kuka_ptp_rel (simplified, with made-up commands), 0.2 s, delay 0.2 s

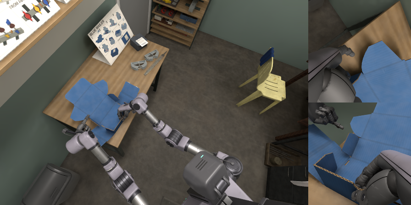R joints 63 -14 51 30 -87 0, 689 17 883, -31 45 -84, 87 49 -6, 0, tips 16 40 124, 21 53 125, 5 52 124, -11 50 121, -28 47 108. L joints 67 2 55 24 -85 116, 801 202 969, 57 -78 -24, -19 -42 89, 96, tips 15 38 107, 29 -132 105, 5 -40 64, -11 -37 59, -27 -36 55. Torso joints 274. Base. Camera 349 163 1940, 25 -35 -90, -66 -74 10

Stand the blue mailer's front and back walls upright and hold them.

L: PTP_REL {A1 -0.05, A2 -1.74, A3 -2.07, A4 -1.79, A5 2.68, A6 0.23}
